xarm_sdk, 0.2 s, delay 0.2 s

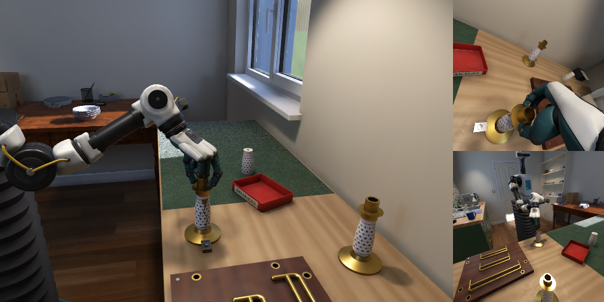R 544 -366 164, 1 1 -100, 67 -74 0, 31, tips 15 24 124, 24 70 125, 7 70 125, -10 40 62, -22 40 56. Base. Camera 243 -1007 526, 47 80 -37, 87 -49 2
arm.set_servo_cartesian([544.4, -365.7, 164.0, 180.0, -0.8, 42.2])
arm.set_gripper_position(276)
arm.move_thumb(15.1, 23.9, 123.8)
arm.move_index(24.1, 70.0, 125.0)
arm.move_middle(6.5, 70.1, 125.2)
arm.move_ring(-10.1, 40.1, 62.3)
arm.move_little(-22.0, 40.0, 56.2)
base.move(0.0, 0.0, 0.0)

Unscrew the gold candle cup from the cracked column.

arm.set_servo_cartesian([546.3, -364.6, 163.5, 180.2, 0.0, -11.3])
arm.set_gripper_position(282)
arm.move_thumb(15.2, 23.7, 123.8)
arm.move_ring(-10.1, 40.2, 65.1)
arm.move_little(-21.8, 39.7, 57.9)
base.move(-0.1, 0.0, 0.0)
